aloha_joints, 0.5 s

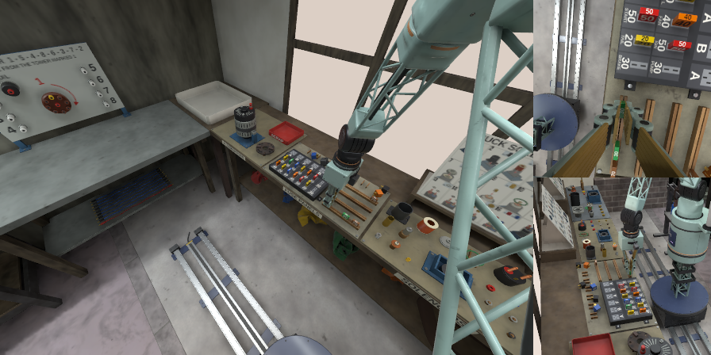R joints -38 40 118 0 23 -52, 562 408 28, 0 -1 -100, 100 -1 0, 7. Torso joints 155. Base. Camera 35 266 711, 47 48 -74, 71 -70 0
[-0.656, 0.692, 2.053, -0.007, 0.402, -0.902, 0.04, 0.155, 0.000, 0.000, 0.000]

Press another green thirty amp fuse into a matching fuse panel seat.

[-0.656, 0.650, 2.044, -0.006, 0.451, -0.894, 0.00, 0.155, 0.000, 0.000, 0.000]
